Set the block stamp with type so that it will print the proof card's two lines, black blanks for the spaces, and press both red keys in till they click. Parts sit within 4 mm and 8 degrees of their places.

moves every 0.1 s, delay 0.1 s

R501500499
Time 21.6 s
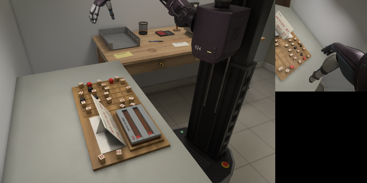C533 R466563495500600500421500439081t513490603i518589604m503590605r489590602l476588586e523528564

Rm500499500
Ri498500500m500484499r500491501l500498501
Ri496500500m500463488r500464495l502480506
Ri496500500m501454468r502447472l505455497
Ri497500500m502466464r502458456l506449473
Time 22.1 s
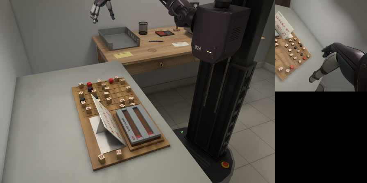C533 R466563495500600500421500439068t513490603i514589604m504551591r489551595l478564591e523528564

Rm501485474r502482464l503469461
Rm501496489l502491469
Rm500499494l500500489
Rr500500496l500501496
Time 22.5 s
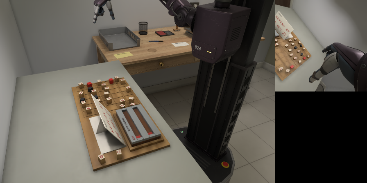C533 R466563495500600500421500439061t513489603i513589604m505536565r491533559l482532552e523528564

Rr500500498l500500498 B503502505
Rr500500498 B512507518
Rl501500499 B523514535
B533521552
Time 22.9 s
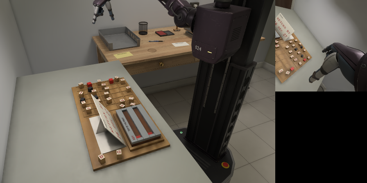C533 R465563485500600499424499435061t513489603i513589604m505536563r492533556l482532550e518528555

B540527563
B544530569
B543529568
B540526563
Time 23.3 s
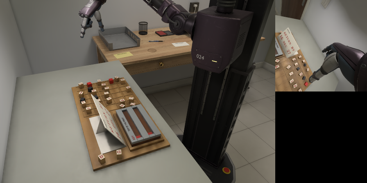C533 R462563438500600500437500422061t513489603i513589604m505536563r492533556l482533550e501528518

B533521552
B523515535
B510507517
hold
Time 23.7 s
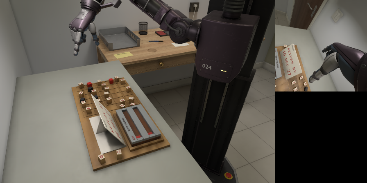C533 R464564410500600500446501416061t513489603i513589604m505536563r492533556l482533550e494529495

hold
hold
hold
hold
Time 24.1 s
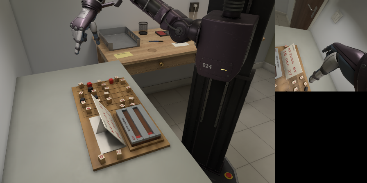C533 R464563412500600500446500416061t513489603i513589604m505536563r492533556l482533550e494528496

hold
hold
hold
R501498499
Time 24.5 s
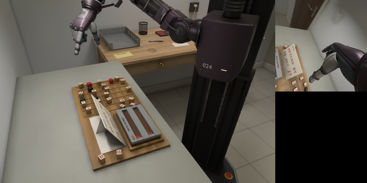C533 R464563412500600500446500416061t513489603i513589604m505536563r492533556l482533550e494528496

R501493499e500494500
R501487499e500488500
R501481499e499482501
R501477499e499479500
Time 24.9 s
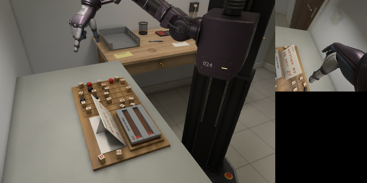C533 R464559412500600500446500416061t513489603i513589604m505536563r492533556l482533550e494524495

R501472499e500476500
R501472500e501476500
R501474500e500477500
R501477499e499478501
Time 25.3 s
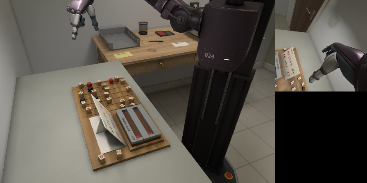C533 R464548412500600500446500416061t513489603i513589604m505536563r492533556l482533550e494514495

R501475499e499477500
R501475499e500477500
R501477499e500478500
R501479499e499479501
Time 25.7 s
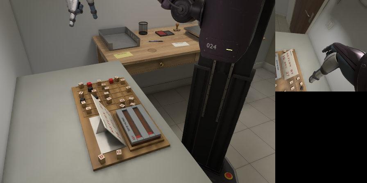C533 R464539412500600500446500416061t513489603i513589604m505536563r492533556l482533550e494505495

R501478499e499478501
R501475500e500477501
R501476500e500478501
R501477499e500479500
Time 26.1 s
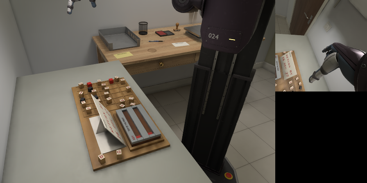C533 R464530412500600500446500416061t513489603i513589604m505536563r492533556l482533550e494496495

R501480499e499480500
R501477499e499479500
R501476499e499478501
R501475499e500477500
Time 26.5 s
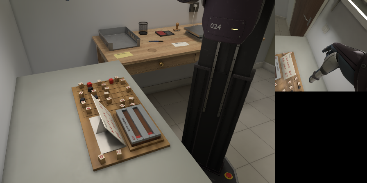C533 R464521412500600500446500416061t513489603i513589604m505536563r492533556l482533550e494487495

R501478499e500479501
R501480499e499480501
R501483499e498481502
R501488499e498487502
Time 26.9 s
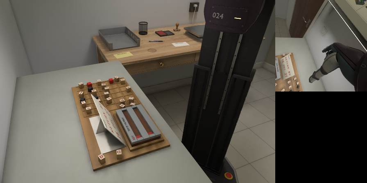C533 R464513412500600500446500416061t513489603i513589604m505536563r492533556l482533550e494479495

Re499494501
hold
hold
R499510504500503500500t500504501i500496501
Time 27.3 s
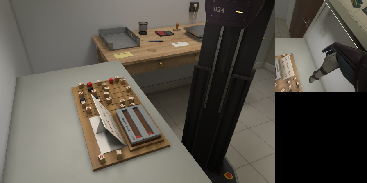C533 R464512412500600500446500416061t513489603i513589604m505536563r492533556l482533550e494477496

R496524509499507499500t500512501i500489501
R492542516499512498500t500513501i500485501
R489554520498515498500t500512500i500487500e502520518
R488561523498517498500t500511500i500488500e505513515
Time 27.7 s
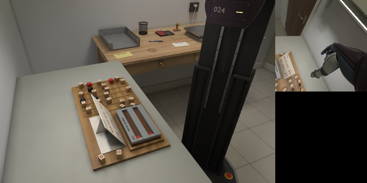C533 R461526417502600498435500424039t513503605i513573605m505536563r492533556l482533550e493484501

R488562523498517498500t500513500i500488500e505506510
R488562523498518498500t500512500i500488500e502507507
R488562523498518498500t500510500i500495500
R488562523498517498500t500507500i500495500
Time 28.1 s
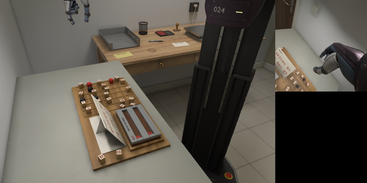C533 R456551426504600493419500442019t513517605i513560605m505536563r492533556l482533550e494487504

R487562524498517498500t500502499i500494499m500500499r500501499
R487562524498518499500t501516495i502479494m500500498r500500498l500500498
R488562523498518499500t500506499i500494499m500501500r500500499l500501500
R488562523498518500500t501515496i502488496m500501498r500500498l500500499
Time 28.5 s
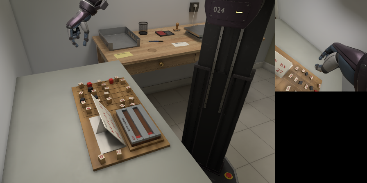C533 R451575436505599489407500462000t513529602i514546602m505536561r492533555l482533549e491497504

R488562523497518500500t499493502i498511503m500500501r500500501l500500501
R488562523497518500500
R488561523497517500500
R488561523498517500500i500504501
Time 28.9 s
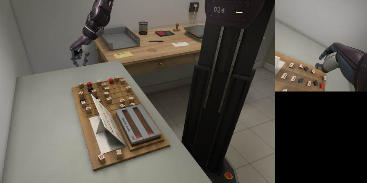C533 R446600445503599484401500485011t512523604i512556605m505536562r492533556l482533550e487510500

R489560523497517500500i500501500
R490555521497516500500
R491546518498514501500
R494529511499509501500
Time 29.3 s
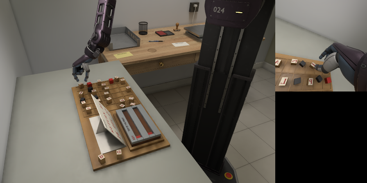C533 R441622453499598480400500505012t512522604i513557605m505536562r492533556l482533550e484523494

R497516506500505501500
R500505502500502500500
hold
hold
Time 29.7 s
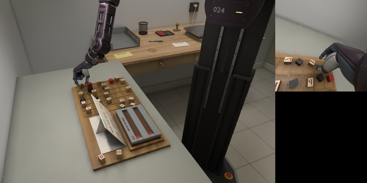C533 R441626455498598480400500510012t512522604i513557605m505536562r492533556l482533550e484527493

hold
hold
hold
R501498498
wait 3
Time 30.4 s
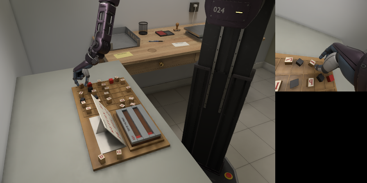C533 R441626454498598480400500510012t512522604i513557605m505536562r492533556l482533550e484527493

R498508496500501500500
R496516492
R497521490
R499520493500500501500
R501516496
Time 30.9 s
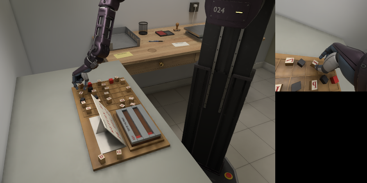C533 R439632452498598479401500511012t512522604i513557605m505536562r492533556l482533550e484534489

R501511499t500505500i500496500
R501506500
Ri500495500
Rt500503500i500495500
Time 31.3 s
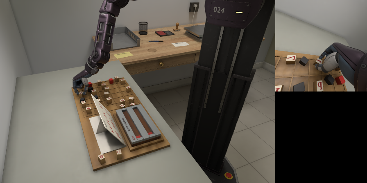C533 R439636451497598479401500511007t512526604i513554605m505536562r492533556l482533550e484537488

Rt500503500i500499500
Rt501503499i501496498
Rt501510497i502489496m500500498r500500498l500500498
Rt502516494i503483493m500500497
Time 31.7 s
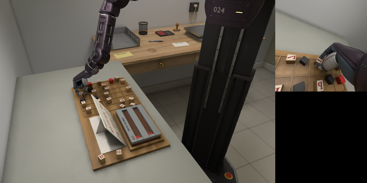C533 R439636451497598479401500511005t513527604i513551605m505536562r492533555l482533549e484537488

R501497499t502517494r500500497l501500498
R501493499m500500497l501501498
R501485499r500500498
R501476500m500500497r500500498l500500498
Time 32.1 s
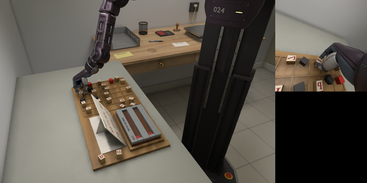C533 R439634451497598479401500511004t513527604i513551605m505537558r492533552l482534547e484535489

R505471497500495500500r500500498l500500498
R515472493500487500500
R527478486500475500500m500500498r500500498l500500498
R540485479500463500500
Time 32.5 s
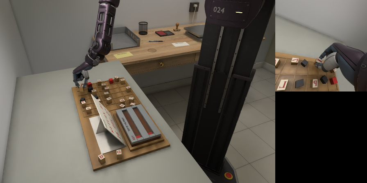C533 R444623449500598479400499495004t513527604i513551605m505537556r492533550l482534545e484525494

R548493475500455499500
R551497473500451499500m500501498r500501499l500501499
R552500473500451499500
R552500473500452500500
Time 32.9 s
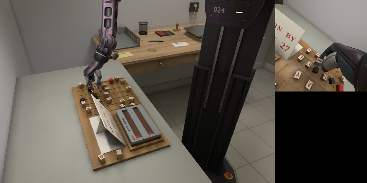C533 R463621439513598484422500437004t513527604i513551605m505537554r492534548l482534543e484522496

R551500473500453500500
R550500473500454499500i502485494m500500499r500501499
R549501473500454499500
R550500472500454500500e501523492
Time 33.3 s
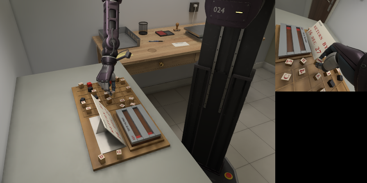C533 R482622430520598494473500404004t513527604i513551605m505538553r492535548l482535543e484526494

R551500472500454500500
R546501475501459500500r499501499l500501500
R536501479500467500500
R523502487500480499500
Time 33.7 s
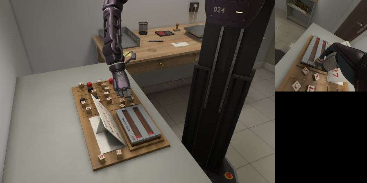C533 R500622420519598506529500404004t513527604i513551605m505538552r491536547l482535543e484535489

R512502494500490499500
hold
R502500499500499500500
hold
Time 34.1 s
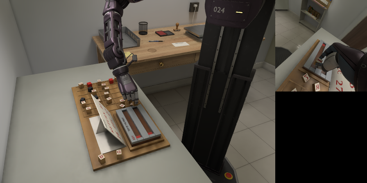C533 R502623419519598507537500407004t513527604i513551605m505538552r491536547l481536543e484538487

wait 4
R502500500
hold
hold
hold
